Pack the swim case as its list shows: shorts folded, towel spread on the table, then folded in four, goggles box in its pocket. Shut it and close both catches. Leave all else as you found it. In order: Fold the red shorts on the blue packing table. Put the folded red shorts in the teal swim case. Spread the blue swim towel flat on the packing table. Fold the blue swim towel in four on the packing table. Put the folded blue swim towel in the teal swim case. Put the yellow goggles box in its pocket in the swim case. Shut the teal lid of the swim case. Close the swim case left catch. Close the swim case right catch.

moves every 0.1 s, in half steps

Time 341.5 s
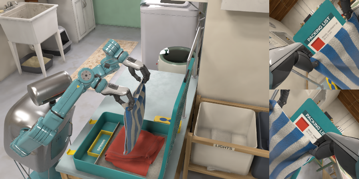C536 R482682467531594489593467483000t520545622i521561626m504554624e398687438 L499682517532594489415534540001t516457621i516440625m504441625e454695585

R463516519503500506500 L462516517503500506500
R462516517501500506500e483494487 L462516517503500506500
R460514517501500506500e482494487 L460516517501500508500
R458514515503500506500e483496487 L458514515501500508500
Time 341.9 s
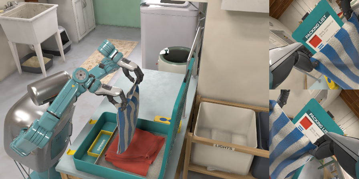C536 R473686470528595490594471482000t520545622i521561626m504554624e395686434 L491686521528595490414530541001t516457621i516440625m504441625e455697589

R458514515503500506500 L458514515503500506500e497500519
R458514513501500508500 L458514513503500506500e495496519
R460512513501500508500 L460514515501500506500e494494521
R466516512503500506500 L466516512501500506500e490490522
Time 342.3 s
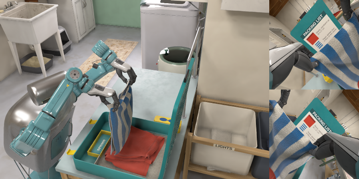C536 R464689474524597491595475482000t520545622i521561626m504554624e391685432 L482689524525597491413526541001t516457621i516440625m504441625e454696593

R471518509503500506500t500528484 L471516509503500508500e491492518
R477518506501500506500 L479516506503500508500
R485518505501500506500 L487518504
R496524503 L496524503501500504500
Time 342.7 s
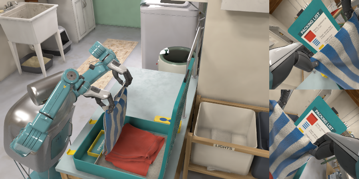C536 R459693475521598493596478482000t520545622i521561626m504554624e390686429 L477693526521598493412522542001t516457621i516440625m504441625e453696596

R504528499 L502528500
R508530497 L508530497e502508514
R511530496 L510530496e497504521
R513530496 L513530496e500506514
